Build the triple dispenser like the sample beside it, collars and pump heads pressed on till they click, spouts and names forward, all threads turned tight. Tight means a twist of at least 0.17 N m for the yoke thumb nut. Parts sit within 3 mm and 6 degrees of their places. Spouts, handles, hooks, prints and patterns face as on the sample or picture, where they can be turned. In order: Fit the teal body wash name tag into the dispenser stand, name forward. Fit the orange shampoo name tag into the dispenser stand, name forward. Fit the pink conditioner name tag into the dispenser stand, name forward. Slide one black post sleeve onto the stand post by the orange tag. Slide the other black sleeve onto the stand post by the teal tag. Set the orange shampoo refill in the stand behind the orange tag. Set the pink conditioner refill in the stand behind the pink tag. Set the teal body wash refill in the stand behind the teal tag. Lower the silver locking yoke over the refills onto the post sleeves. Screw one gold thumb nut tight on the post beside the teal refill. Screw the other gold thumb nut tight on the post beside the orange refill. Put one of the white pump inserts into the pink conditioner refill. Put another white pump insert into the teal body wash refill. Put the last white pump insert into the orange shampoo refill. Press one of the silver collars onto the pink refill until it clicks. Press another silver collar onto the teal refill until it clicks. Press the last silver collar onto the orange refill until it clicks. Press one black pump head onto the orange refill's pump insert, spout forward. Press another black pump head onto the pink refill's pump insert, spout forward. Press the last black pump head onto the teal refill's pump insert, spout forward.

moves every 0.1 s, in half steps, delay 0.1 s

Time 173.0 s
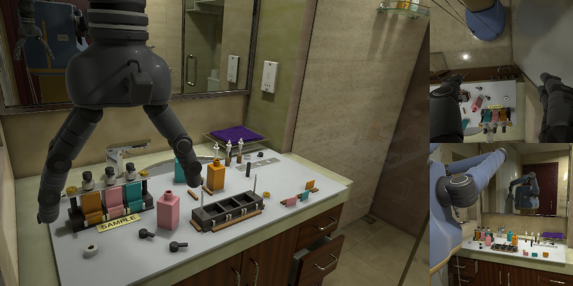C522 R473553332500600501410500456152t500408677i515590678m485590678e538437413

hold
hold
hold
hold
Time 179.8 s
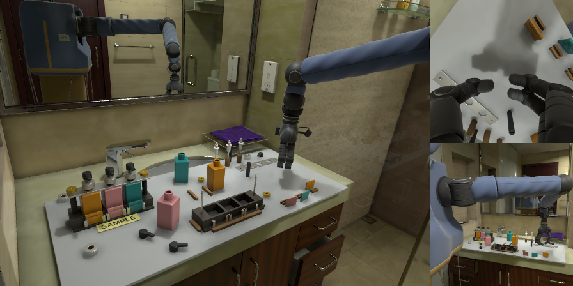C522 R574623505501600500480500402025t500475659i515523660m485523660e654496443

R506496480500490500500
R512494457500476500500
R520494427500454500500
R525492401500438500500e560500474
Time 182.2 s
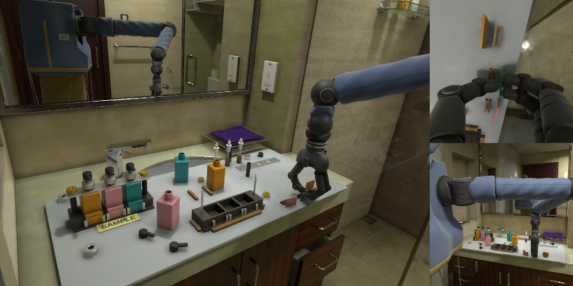C522 R586632464501600500565499424002t500486659i515510660m485510660e679503431

Rt500501498i500499499m500499499
R500494498t500504497i500498498m500498498
R500478498500504500500t500506495i500496496m500496496
R499460496502512500500
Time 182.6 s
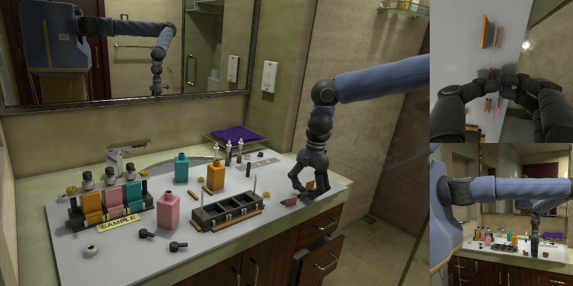C522 R586631464501600500564499424000t500487658i515509659m485509659e679503431

R490442492502534500500t500507497i500495498m500495498
R479436486502558500500
R463444479504574499500
R450458473504580499500t500506497e469482518
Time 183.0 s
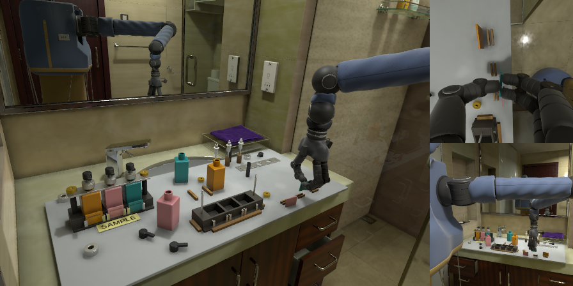C522 R582619462501600502532502405000t500488658i515509660m485509660e679501431

R443468473504580501500e460480522
R446472474504580501500e458484523
R449476471502580502500e458488523
R449480471503580504500e457490521
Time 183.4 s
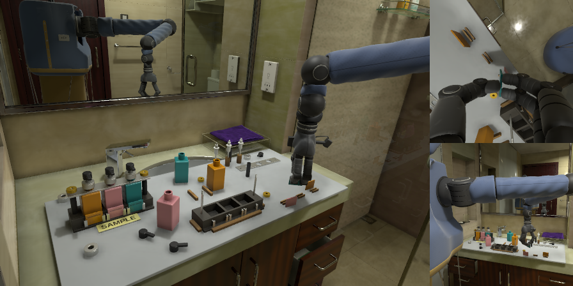C522 R571614457502600505475505403000t500488658i515509660m485509660e671497435

R452482473505580503500e459490520
R452480475505580503500e457490519
R452480475505580505500e459490519
R452482473505580505500e459496519
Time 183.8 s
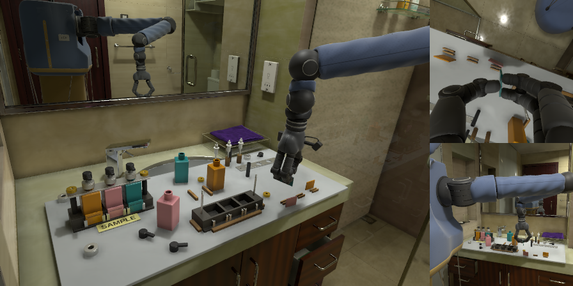C522 R561611452503600508426507434000t500488658i515509660m485509660e661494440

R452480473505580505500e457490519
R452484473505580505500e451492518
R452484473506580507500e452492516
R450486473506578507500e444470515
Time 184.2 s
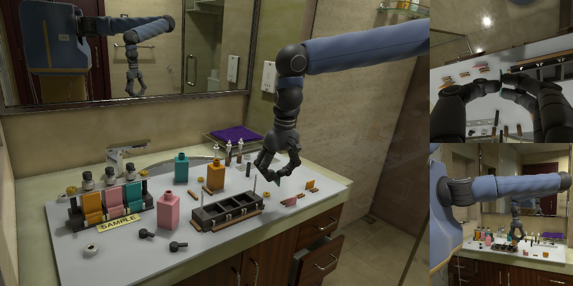C522 R551607447504599510401505486000t500488658i515509660m485509660e650492444

R447492472506578509500e438466515
R445498470506580509500e436480515
R447514472506580509500e438506517
R452530477506580509500e440514516
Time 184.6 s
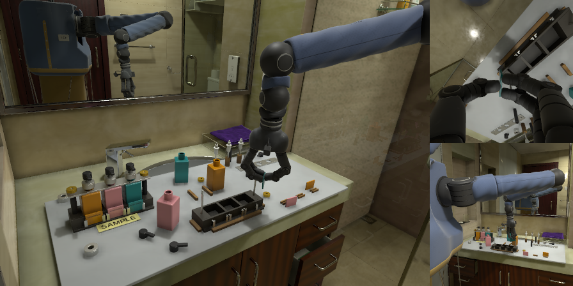C522 R540608442504599513409498542000t500488658i515509660m485509660e635487447

R468548482506574509500
R483554487506564509500
R494546491506546507500
R499530496503528505500
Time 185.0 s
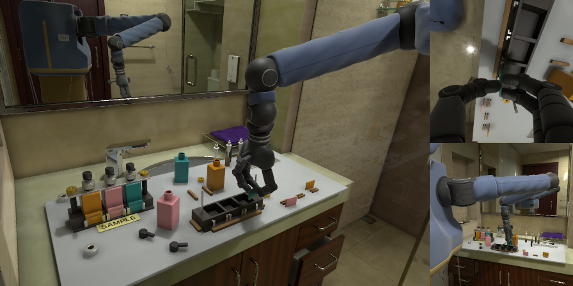C522 R535619440505599515438492578000t500488658i515509660m485509660e626493449

R500512498503514504500
hold
hold
hold
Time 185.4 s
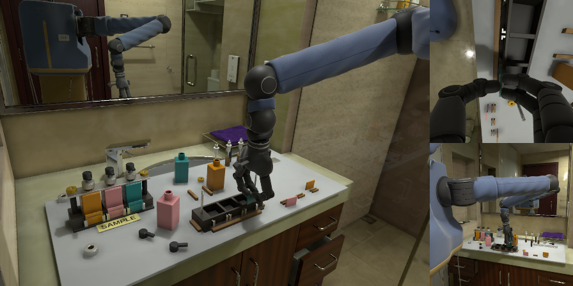C522 R535621440505599516443490581000t500488658i515509660m485509660e626494450

R500502498500500498500t500505498i500494497m500494497
R502508498498500498500
R500512498498500498500
R500512498
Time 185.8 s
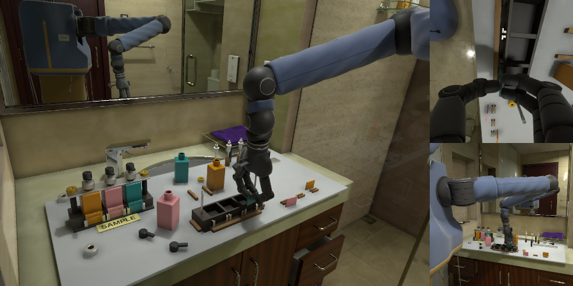C522 R535622440506599515443491582000t500487658i515509660m485509660e626495450

R498508500
R498502500
R496498501
R498500500
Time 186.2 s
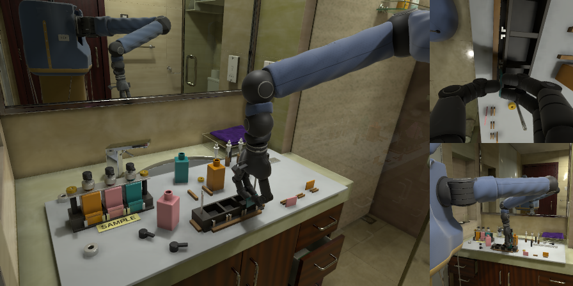C522 R534624440506599514443492582000t500487658i515509660m485509660e625496450

R498502500
R500506498
R497504496
R497500495
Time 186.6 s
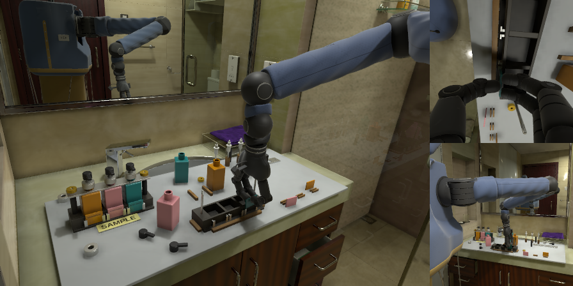C522 R534626441506599514443492582000t500487658i515509660m485509660e624497450

R497498496498500502500e508500498
R500498498497500507500e522502496
R502498500496500509500
R502498498494500509500
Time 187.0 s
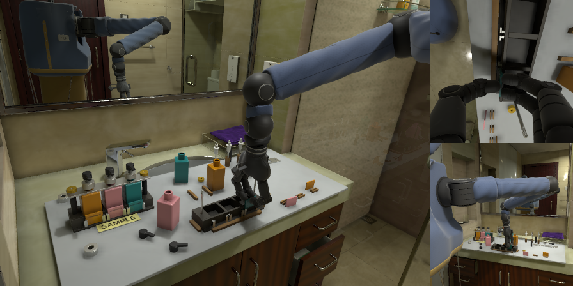C522 R534626441502599512443491582000t500487658i515509660m485509660e628497449

R504500497494500509500
R502502500494500509500
R502502500495500507500
hold
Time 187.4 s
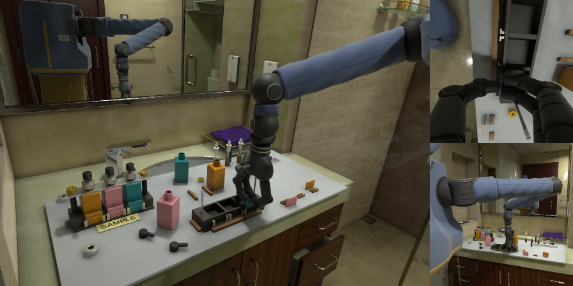C522 R534627441497600508444492582000t500487659i515509660m485509660e635499448

hold
hold
R502502498496500499500
R500506498493500497500
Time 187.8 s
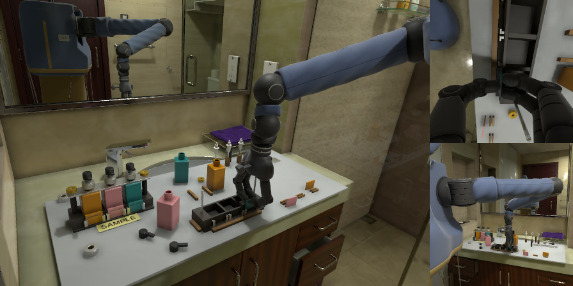C522 R534627441497600507444493582000t500487659i515509660m485509660e635499448

R500506498493500495500
R500504498493500495500
R500500498495500497500
R500498498
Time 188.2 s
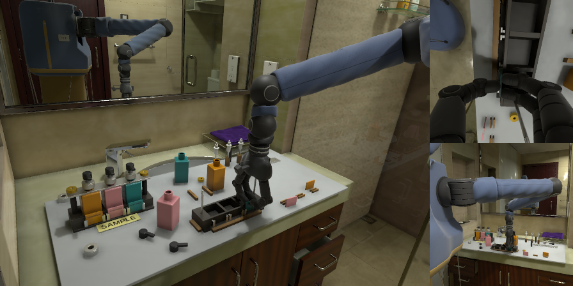C522 R534629441500600502444498583000t500487659i515509660m485509660e633499449

hold
hold
Rt500503498i500497498m500497498
Rt500500499i500499500m500499500
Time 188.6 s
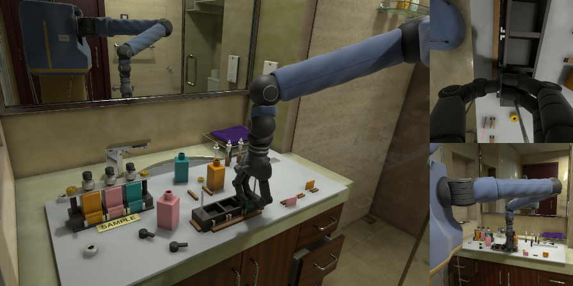C522 R534629441500600502444498583000t500487659i515509660m485509660e633499449

Rt500498500i500502500m500502500
Rt500497500i500503500m500503500
Rt500497500i500504500m500504500
Rt500497500
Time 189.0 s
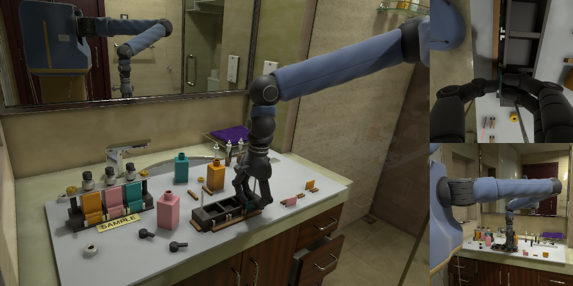C522 R534629441500600502444498582005t500484659i515512660m485512660e633499449

Rt500499500i500503500m500503500
hold
Ri500502500m500502500
hold
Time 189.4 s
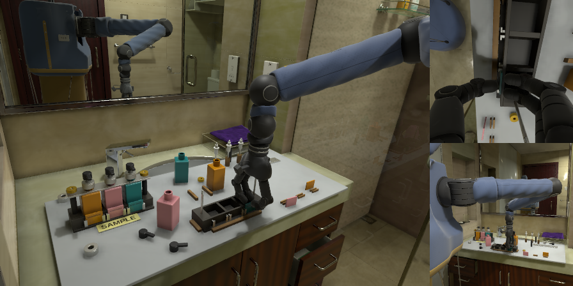C522 R534629441500600502444498582009t500483659i515515660m485515660e633499449

hold
hold
R500480498t500493500i500508500m500508500
R500458498
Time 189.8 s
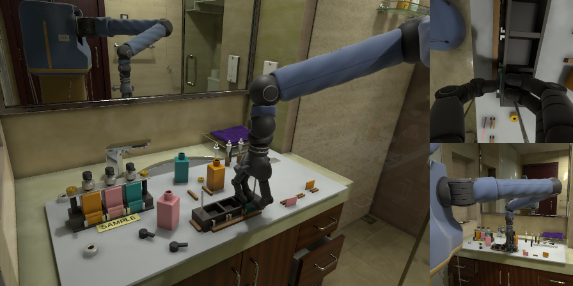C522 R534628441500600502444498583013t500482659i515517660m485517660e633499449

R499424496500498500500t500494500e511466494
R504400499e516454491
R518396511500498498500
R538410525
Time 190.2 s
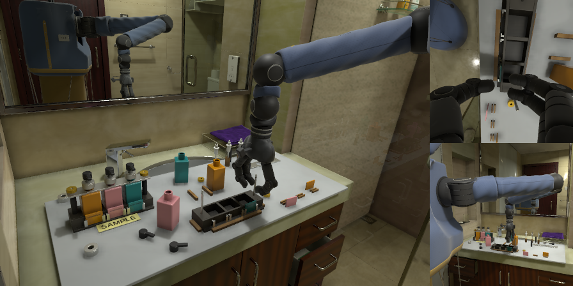C522 R536610442499600502443498582025t500476659i515523660m485523660e638491447

R564434544500498498500
R583456559500498498500e588498472
R595474565498496498500e592510469
R597484564e585512466
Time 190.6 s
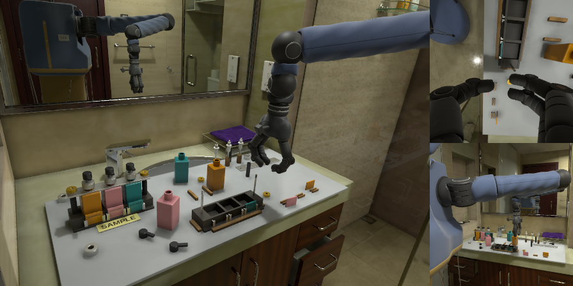C522 R552600453500600501441499581025t500475659i515523660m485523660e656490441

R597490564500498498500
R595492565502498498500
R597490566502496498500
R597494566e561518469
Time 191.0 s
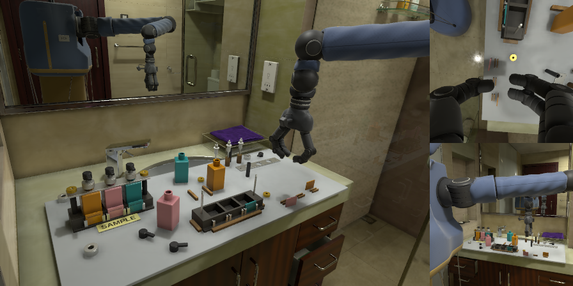C522 R572598468500600500439500579025t500475659i515523660m485523660e672494434

R597502564502498498500e553516471
R594516563502498498500e544520475
R582546555e536526478
R564568542502498500500
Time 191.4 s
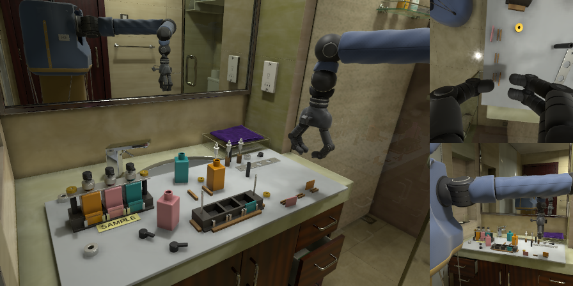C522 R591603481500600499438501579025t500475659i515523660m485523660e683498428

R538582525
R516580511502498498500
R504562501
R499538496
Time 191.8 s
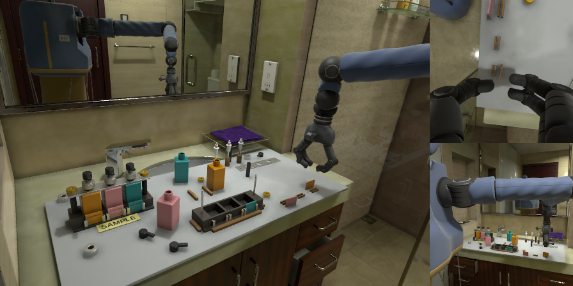C522 R597619485501600499437502578025t500475659i515523660m485523660e682502429

R499516496
hold
hold
hold
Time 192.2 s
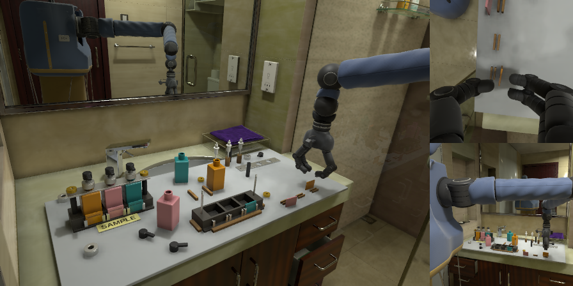C522 R597622485501600500437501578025t500475659i515523660m485523660e682503429

hold
hold
R500496498
hold
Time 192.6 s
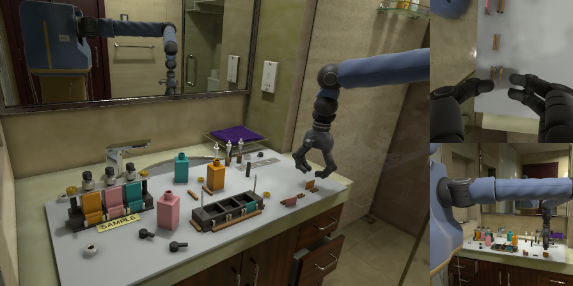C522 R597622485501600500437501578025t500475659i515523660m485523660e682503429

hold
hold
R499510496500502500500t500506500i500495500m500495500
R501526496500506500500
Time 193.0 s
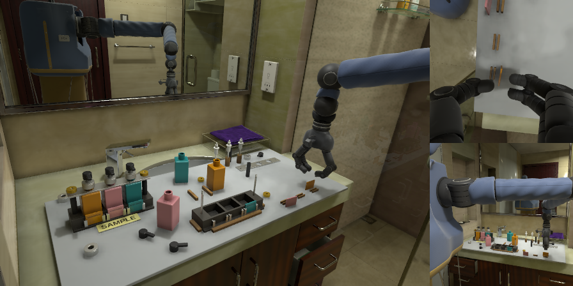C522 R597623485501600500437501578023t500477659i515522660m485522660e682503429

R501536496500508500500t500506500i500495500m500495500
R502536498502506502500i500495500m500495500e491504506
R501530496502504502500t500502500i500495500m500495500
R501518496t500503500i500495500m500495500
